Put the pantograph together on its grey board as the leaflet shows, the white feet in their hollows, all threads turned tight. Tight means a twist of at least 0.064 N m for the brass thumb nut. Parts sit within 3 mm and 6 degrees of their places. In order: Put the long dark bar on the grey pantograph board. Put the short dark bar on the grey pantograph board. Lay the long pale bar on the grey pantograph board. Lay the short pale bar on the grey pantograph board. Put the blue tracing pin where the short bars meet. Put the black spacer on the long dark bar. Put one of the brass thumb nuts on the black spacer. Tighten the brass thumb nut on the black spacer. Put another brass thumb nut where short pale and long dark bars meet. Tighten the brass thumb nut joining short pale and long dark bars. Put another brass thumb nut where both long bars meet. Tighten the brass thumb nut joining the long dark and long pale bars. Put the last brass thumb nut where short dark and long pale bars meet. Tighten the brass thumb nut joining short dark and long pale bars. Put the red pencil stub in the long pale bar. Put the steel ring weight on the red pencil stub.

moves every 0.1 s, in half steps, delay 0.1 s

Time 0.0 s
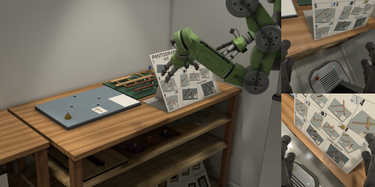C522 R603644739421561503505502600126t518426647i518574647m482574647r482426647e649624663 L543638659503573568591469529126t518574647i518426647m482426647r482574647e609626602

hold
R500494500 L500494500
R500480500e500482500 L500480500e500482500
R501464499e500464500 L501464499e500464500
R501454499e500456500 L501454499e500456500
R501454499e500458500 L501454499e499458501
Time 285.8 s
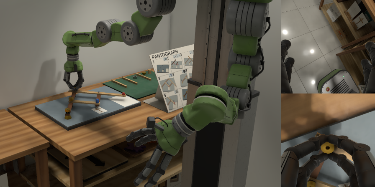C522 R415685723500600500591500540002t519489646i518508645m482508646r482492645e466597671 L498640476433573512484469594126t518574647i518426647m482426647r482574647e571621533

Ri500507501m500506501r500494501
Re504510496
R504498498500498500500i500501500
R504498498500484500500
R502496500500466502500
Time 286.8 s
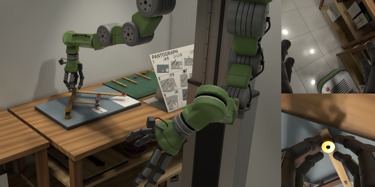C522 R415685723500600500539500592018t518483647i518517646m482517647r482483647e467601670 L498640476433573512484469594126t518574647i518426647m482426647r482574647e571621533

R502498500500398500500
R502498500500398500500
R502498500500400502500
R502498500500398502500
R504498500500398500500
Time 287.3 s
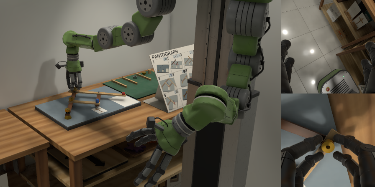C522 R415685723500600500447500585018t518483647i518517646m482517647r482483647e467604669 L498640476433573512484469594126t518574647i518426647m482426647r482574647e571621533

R504498500500398500500
R502498500500400500500
R502498500500398500500
R502498500500398500500
R502498500500398500500
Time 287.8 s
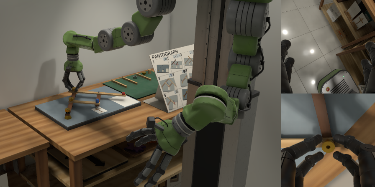C522 R415685723500600500400500503018t518483647i518517646m482517647r482483647e468606669 L498640476433573512484469594126t518574647i518426647m482426647r482574647e571621533

R502496500500398500500
R502498498500400500500
R504498498500400500500
R504498500500398500500
R502500500500398500500
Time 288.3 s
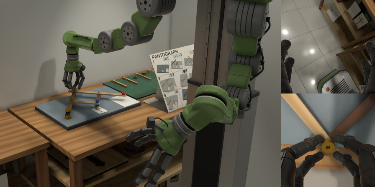C522 R415685723500600500440500420018t518483647i518517646m482517647r482483647e468608669 L498640476433573512484469594126t518574647i518426647m482426647r482574647e571621533

R502498500500398500500
R502498500500398500500
R502496500500398502500
R502498500500402502500
R504498500502420500500
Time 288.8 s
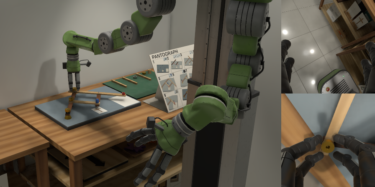C522 R415685723500600500532500405018t518483647i518517646m482517647r482483647e468609669 L498640476433573512484469594126t518574647i518426647m482426647r482574647e571621533

R502498500502444500500
R502498500500470500500
R502498500
hold
hold
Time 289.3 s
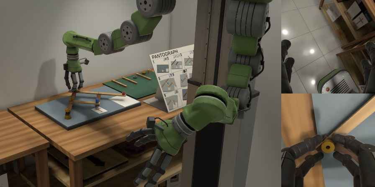C522 R415685723500600500563500423018t518483647i518517646m482517647r482483647e468610669 L498640476433573512484469594126t518574647i518426647m482426647r482574647e571621533

hold
Rt500503500i500498500m500496500r500503500
R502500500t500505500i500495500m500494500r500505500
Rt500505500r500505500
Rt500505500i500495500m500494500r500505500
Rt500505500i500495500m500494500r500505500
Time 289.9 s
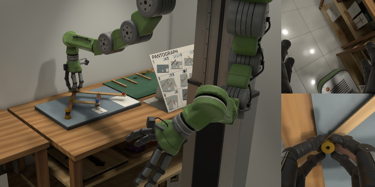C522 R415685723500600500563500422009t518488647i518513646m482512647r482488647e468610669 L498640476433573512484469594126t518574647i518426647m482426647r482574647e571621533

Rt500505500i500495500m500494500r500505500
Rt500505500i500495500m500495499r500505500
Rt500504500i500495500r500505500
Rt500505498i500494498m500491497r500507497
Rt500515492i500480489m500477488r500521488
Rt500524486i500468479m500466478r500533478
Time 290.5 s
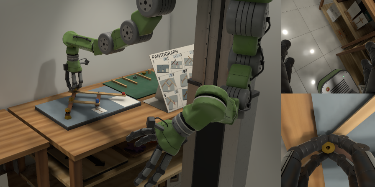C522 R415685723500600500563500422000t518494647i518507647m482506647r482493647e468610669 L498640476433573512484469594126t518574647i518426647m482426647r482574647e571621533

Rt500525484i500465476m500464474r500536475
R502496500500502500500i500466477r500535476
R502496500500522500500m500465475
R502496500500548500500
R504498500500576500500
R504498500500598500500
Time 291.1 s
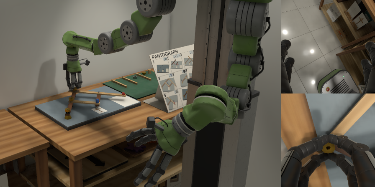C522 R415685723500600500548500412000t518496646i518505646m482504646r482495646e468609669 L498640476433573512484469594126t518574647i518426647m482426647r482574647e571621533

R502498500500608502500
R502496500500610502500
R502496500500610500500
R502498500500608500500
R502498500500610500500
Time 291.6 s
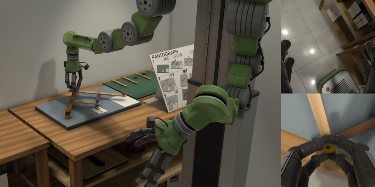C522 R415685723500600500453500412000t518496646i518505646m482504646r482495646e468607669 L498640476433573512484469594126t518574647i518426647m482426647r482574647e571621533

R502498500500610500500
R502496500500608500500
R504496500500608502500
R504496500500610502500
R502496500500610500500
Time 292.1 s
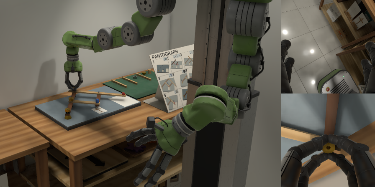C522 R415685723500600500400500495000t518496646i518505646m482504646r482495646e467605669 L498640476433573512484469594126t518574647i518426647m482426647r482574647e571621533

R502498500500610500500
R502498500500610500500
R504498500500608500500
R502496500500610502500
R502496500500610502500
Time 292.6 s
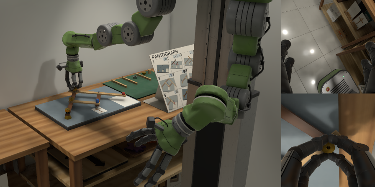C522 R415685723501600500445500583000t518496646i518505646m482504646r482495646e466601670 L498640476433573512484469594126t518574647i518426647m482426647r482574647e571621533

R502496500500608500500
R502498500500608500500
R502498500500608500500
R504498500500608500500
R502496500500606500500
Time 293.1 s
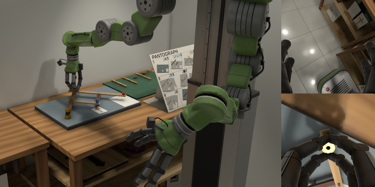C522 R415685723500600500544500590000t518496646i518505646m482504646r482495646e465596671 L498640476433573512484469594126t518574647i518426647m482426647r482574647e571621533

R502496500500588500500
R504496500502562500500i500467478r500534477
R504498500502532500500t500515491i500476486m500475484r500524485
R502498500500510500500t500500498i500495496m500495495r500505496
Rt500489500i500510500m500511499r500490500
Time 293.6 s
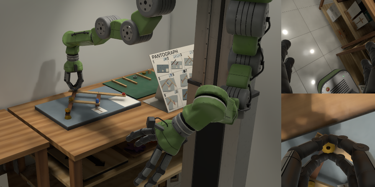C522 R415685723500600500591499541000t518496646i518506646m482504647r482495646e465593672 L498640476433573512484469594126t518574647i518426647m482426647r482574647e571621533

Rt500488501i500512501m500512500r500489501
Ri500511502
Rr500494501
hold
R504498500500498502500
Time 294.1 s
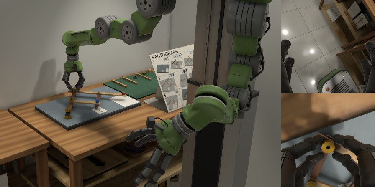C522 R415685723500600500591500541017t518483647i518516646m482516646r482484647e464593672 L498640476433573512484469594126t518574647i518426647m482426647r482574647e571621533

R504498500500484502500
R504496498500466500500
R502496500500436500500
R502498500500412500500
R502498500500400500500
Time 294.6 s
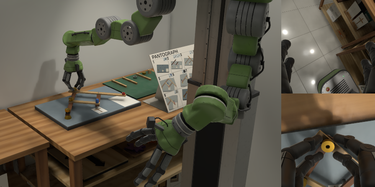C522 R415685723500600500577500564018t518483647i518517647m482516646r482483647e465594671 L498640476433573512484469594126t518574647i518426647m482426647r482574647e571621533

R502498500500398500500
R502498500500398500500
R502498500500398500500
R504498498500400500500
R504498498500398500500
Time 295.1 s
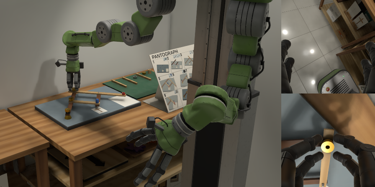C522 R415685723500600500492500600018t518483647i518517647m482516646r482483647e466598671 L498640476433573512484469594126t518574647i518426647m482426647r482574647e571621533

R502498500500398500500
R502498500500398500500
R502498500500398500500
R504500500500398500500
R502498500500398500500
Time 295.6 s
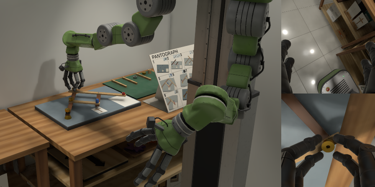C522 R415685723500600500413500550018t518483647i518517647m482516646r482483647e467601670 L498640476433573512484469594126t518574647i518426647m482426647r482574647e571621533

R502498500500400500500
R502498500500398500500
R504498500500398500500
R502498500500398500500
R502498500500398500500
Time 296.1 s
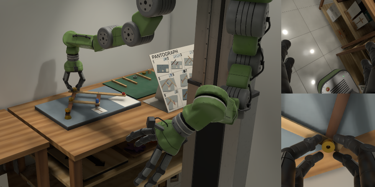C522 R415685723500600500410500457018t518483647i518517647m482516646r482483647e467604669 L498640476433573512484469594126t518574647i518426647m482426647r482574647e571621533

R502498500500400500500
R502496500500398500500
R504498500500398500500
R502496500500398500500
R502498500500398500500
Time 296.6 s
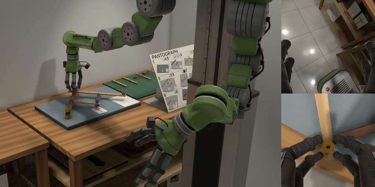C522 R415685723500600500484500401018t518483647i518517647m482516646r482483647e468606669 L498640476433573512484469594126t518574647i518426647m482426647r482574647e571621533

R502498500500402500500
R504500498500420500500
R502498500500444502500
R504498498500470500500
hold
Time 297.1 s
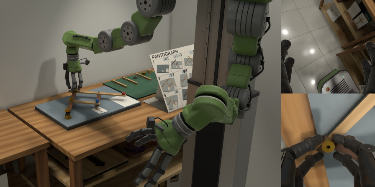C522 R415685723500600500560500420018t518483647i518517647m482516646r482483647e468607669 L498640476433573512484469594126t518574647i518426647m482426647r482574647e571621533

R502498500
hold
hold
R502500500
R502502500t500503500i500497500m500498501r500503500
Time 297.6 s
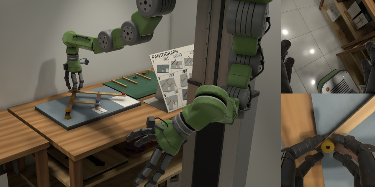C522 R415685723500600500563500422018t518483647i518517647m482516646r482483647e468607669 L498640476433573512484469594126t518574647i518426647m482426647r482574647e571621533

Rt500506500i500495500m500496501r500505500
Ri500495500r500505500
R502498500t500506500i500495500m500494500r500505500
Rt500506500i500495500m500494500r500505500
Rt500506500i500495500m500494500r500505500
